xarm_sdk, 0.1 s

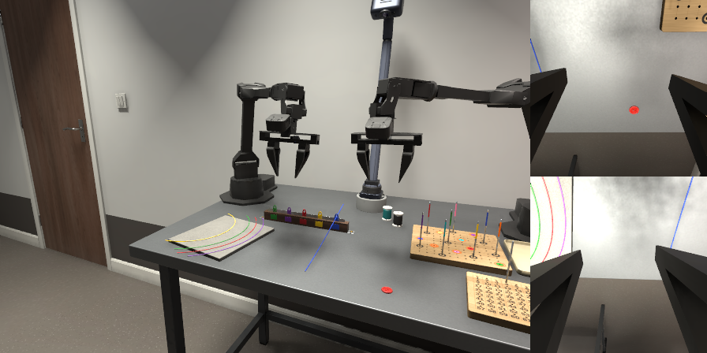R 385 -155 196, 16 -3 -99, -7 100 -4, 47. L 344 76 197, 2 2 -100, 5 100 2, 66. Camera 1126 166 377, -86 -45 -23, -46 89 -2
right.set_servo_cartesian([385.0, -155.4, 196.0, -177.8, 8.9, -175.5])
right.set_gripper_position(605)
left.set_servo_cartesian([343.8, 76.4, 197.3, 179.0, 0.9, 177.3])
left.set_gripper_position(850)

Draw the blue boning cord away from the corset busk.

right.set_servo_cartesian([409.1, -130.4, 166.6, -177.5, 11.3, -175.6])
right.set_gripper_position(555)
left.set_servo_cartesian([343.7, 76.4, 197.6, 179.0, 0.9, 177.3])
